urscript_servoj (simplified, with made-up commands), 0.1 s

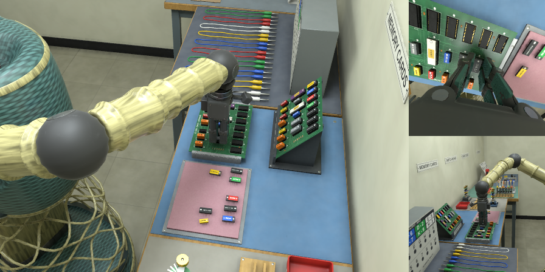R joints 119 -4 78 97 118 74 70, 525 315 51, 0 0 -100, 40 -92 0, 20. Torso joints 468. Camera 989 -457 911, -40 60 -69, 83 55 0
servoj([2.0796, -0.0656, 1.3576, 1.7014, 2.0618, 1.2902, 1.2285])
rq_move(210)
set_torso([0.468])

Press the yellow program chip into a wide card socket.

servoj([2.0857, -0.0632, 1.3648, 1.6978, 2.0692, 1.2991, 1.2247])
